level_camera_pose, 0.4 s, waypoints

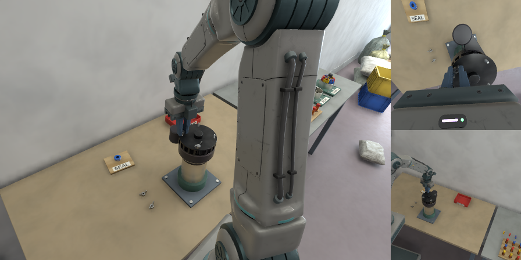R 7 485 558, 0 100 -1, 84 0 54, 12. Base. Camera 1529, 7 65 76, 100 -10 0
R502621389500600499584500554012 B500500500

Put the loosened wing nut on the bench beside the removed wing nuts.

R501617389500600499584500554001
